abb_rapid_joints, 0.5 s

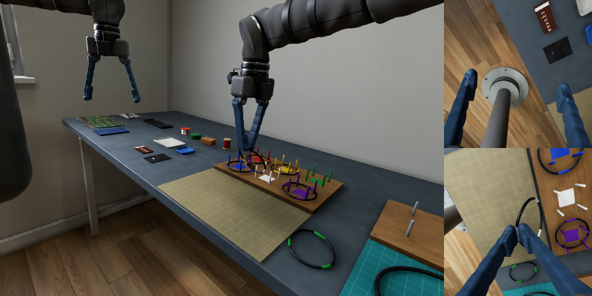R joints 94 25 -100 91 -116 98 -34, 549 -81 140, -1 0 -100, 93 -36 -1, 3. L joints 106 64 -103 110 -117 107 -129, 480 338 210, 1 0 -100, 64 -77 0, 124. Camera 58 -290 301, 83 47 -31, 51 -86 8
T_ROB_R: MoveAbsJ [94.4,24.8,-100.4,90.6,-115.6,98.0,-33.9], vmax, fine, tool0;
T_ROB_R: g_MoveTo 2.7;
T_ROB_L: MoveAbsJ [106.1,63.5,-103.1,110.4,-117.3,107.5,-128.6], vmax, fine, tool0;
T_ROB_L: g_MoveTo 124.0;

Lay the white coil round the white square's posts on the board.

T_ROB_R: MoveAbsJ [94.2,16.9,-103.3,63.1,-110.9,97.4,-61.2], vmax, fine, tool0;
T_ROB_R: g_MoveTo 0.0;
